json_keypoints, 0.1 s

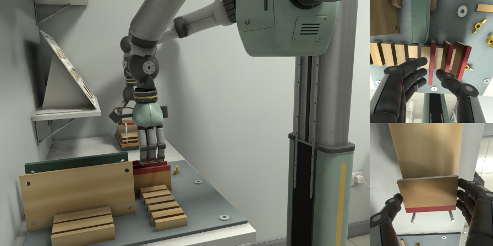R 458 -449 971, 1 1 -100, -100 -1 -1, 101, tips 0 -64 145, 23 54 146, 0 54 147, -23 55 147. L 498 93 975, -1 -1 -100, 2 -100 1, 16, tips 0 18 145, 23 -16 146, 0 -16 147, -23 -16 147. Base. Camera 640 908 1236, -28 -94 -21, -96 29 -3
{"right": {"points": [456.6, -450.1, 1091.0, 518.0, -447.9, 971.6, 397.4, -449.4, 970.5], "thumb": [0.0, -63.8, 144.8], "index": [23.0, 54.3, 146.5], "middle": [0.0, 54.5, 146.6], "ring": [-23.0, 54.6, 146.6]}, "left": {"points": [499.1, 93.6, 1095.1, 498.0, 74.8, 975.2, 497.4, 110.6, 975.0], "thumb": [0.0, 17.5, 144.7], "index": [23.0, -16.4, 146.5], "middle": [0.0, -16.0, 146.6], "ring": [-23.0, -15.9, 146.6]}, "base": [0.0, 0.0, 0.000]}

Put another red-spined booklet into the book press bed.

{"right": {"points": [456.0, -448.8, 1086.8, 510.1, -447.5, 967.4, 404.6, -448.8, 966.2], "thumb": [0.0, -52.8, 146.8], "index": [23.0, 49.2, 147.4], "middle": [0.0, 49.5, 146.6], "ring": [-23.0, 48.3, 147.4]}, "left": {"points": [498.9, 93.7, 1095.3, 497.8, 74.6, 975.4, 497.2, 110.9, 975.2], "thumb": [0.0, 17.4, 144.8], "index": [23.0, -16.9, 146.6], "middle": [0.0, -15.8, 147.0], "ring": [-23.0, -16.0, 146.6]}, "base": [0.1, 0.0, 0.000]}
